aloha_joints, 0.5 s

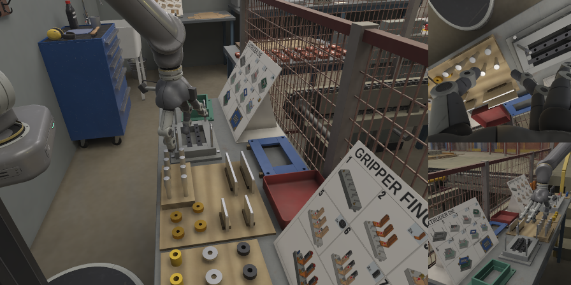R joints 32 19 32 124 -24 44 -52, 497 -14 1004, 3 5 -100, 67 74 6, 65, tips 0 -53 176, 30 122 159, 0 35 178, -30 119 162. Torso joints 816. Base. Camera 340 -745 1427, 29 80 -53, 93 -36 -4
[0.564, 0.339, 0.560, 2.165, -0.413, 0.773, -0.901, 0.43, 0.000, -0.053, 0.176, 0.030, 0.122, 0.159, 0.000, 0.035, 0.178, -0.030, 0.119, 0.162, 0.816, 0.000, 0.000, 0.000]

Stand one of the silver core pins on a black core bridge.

[0.551, 0.369, 0.535, 2.177, -0.433, 0.729, -0.866, 0.21, 0.000, -0.032, 0.176, 0.030, 0.125, 0.157, 0.000, 0.022, 0.178, -0.030, 0.125, 0.157, 0.816, 0.000, 0.000, 0.000]
